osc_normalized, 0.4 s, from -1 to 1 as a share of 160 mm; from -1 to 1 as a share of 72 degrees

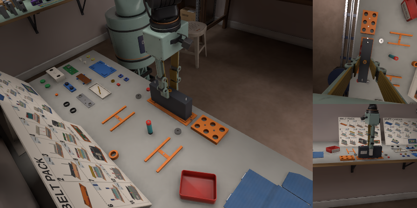R 650 -349 109, 0 0 -100, 1 -100 0, 39. Base. Camera 1051 -761 606, -54 46 -71, 71 70 -9

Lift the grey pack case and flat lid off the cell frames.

[0.002, 0.000, 0.119, 0.000, 0.000, 0.000, 0.62, 0.000, 0.000, 0.000]
